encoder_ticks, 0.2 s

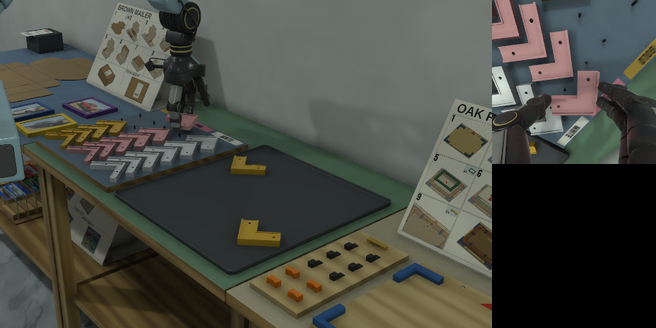R joints -46 52 -10 88 14 39 -23, 640 486 71, 1 3 -100, 61 79 3, 82, tips 0 -53 176, 30 50 178, 0 51 178, -30 113 166. Torso joints 561. Base. Camera 117 -1204 693, 36 85 -40, 92 -39 1
1524,2644,1938,3052,2205,2491,1792,82,0,-53,176,30,50,178,0,51,178,-30,113,166,561,0,0,2048

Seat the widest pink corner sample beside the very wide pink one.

1532,2648,1957,3043,2186,2488,1743,66,0,-50,176,30,48,178,0,48,178,-30,113,166,561,0,0,2048
